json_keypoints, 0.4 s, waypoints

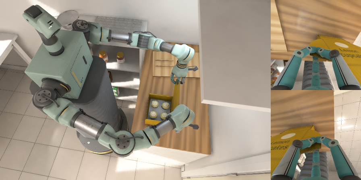R 628 -141 193, 2 13 -99, -66 -75 -12, 0, tips 0 -7 146, 7 2 145, -8 6 147. L 627 139 204, 3 -13 -99, 66 -74 12, 0, tips 0 6 146, 6 -2 146, -8 -6 146. Base. Camera 477 -448 1099, -10 48 -87, 99 17 -2
{"right": {"points": [625.1, -156.8, 311.9, 634.5, -133.4, 194.1, 621.4, -148.3, 191.8], "thumb": [0.0, -6.6, 146.0], "index": [6.7, 2.3, 145.5], "middle": [-8.0, 5.6, 146.8]}, "left": {"points": [623.5, 155.3, 322.9, 633.5, 131.9, 205.2, 620.2, 146.7, 202.8], "thumb": [0.0, 6.4, 145.6], "index": [6.3, -2.1, 145.8], "middle": [-7.8, -5.5, 146.4]}, "base": [0.0, 0.0, 0.000]}

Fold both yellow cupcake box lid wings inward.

{"right": {"points": [607.3, -153.2, 310.2, 628.2, -131.6, 193.0, 602.0, -146.6, 189.5], "thumb": [0.0, 9.4, 136.4], "index": [-14.0, -7.6, 130.5], "middle": [13.9, -8.7, 130.8]}, "left": {"points": [606.1, 151.5, 322.1, 629.9, 129.1, 205.3, 599.3, 146.0, 201.1], "thumb": [0.0, -9.7, 136.0], "index": [-16.2, 9.3, 128.8], "middle": [15.2, 8.9, 129.3]}, "base": [-0.1, -0.1, 0.000]}
